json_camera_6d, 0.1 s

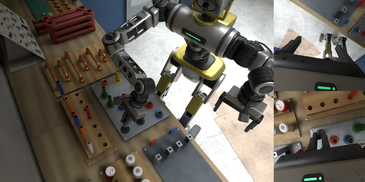R -50 131 885, -38 71 59, -53 -69 49, 14. L 333 95 739, -4 59 80, -75 -55 37, 110. Base. Camera 1682, 4 -59 -81
{"right": {"position": [-0.050, 0.131, 0.885], "rotation": [-0.756, 0.134, -0.640, -0.534, -0.692, 0.486], "gripper": 0.014}, "left": {"position": [0.333, 0.095, 0.739], "rotation": [-0.662, 0.588, -0.464, -0.748, -0.550, 0.371], "gripper": 0.110}, "base": [0.000, 0.000, 0.000]}

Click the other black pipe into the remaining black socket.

{"right": {"position": [-0.051, 0.141, 0.897], "rotation": [-0.757, 0.134, -0.640, -0.534, -0.692, 0.486], "gripper": 0.000}, "left": {"position": [0.333, 0.095, 0.739], "rotation": [-0.662, 0.588, -0.464, -0.748, -0.550, 0.371], "gripper": 0.110}, "base": [0.000, 0.000, 0.000]}
